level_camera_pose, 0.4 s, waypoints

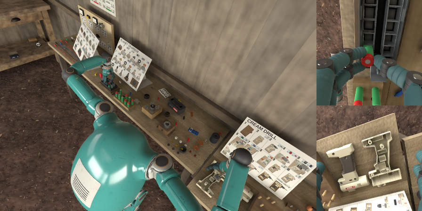R 399 852 338, 0 100 0, -52 0 86, 126, tips 0 -75 146, 12 74 147, -12 74 147. L -285 995 1144, 2 100 -1, 69 0 72, 9, tips 0 14 145, 12 -12 146, -12 -12 147. Base. Camera 1075, 8 73 68, 99 -11 0
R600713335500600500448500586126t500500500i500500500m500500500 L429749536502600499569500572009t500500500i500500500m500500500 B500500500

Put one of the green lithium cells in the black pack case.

L429749536502600499569500572017t500505500i500495500m500495500
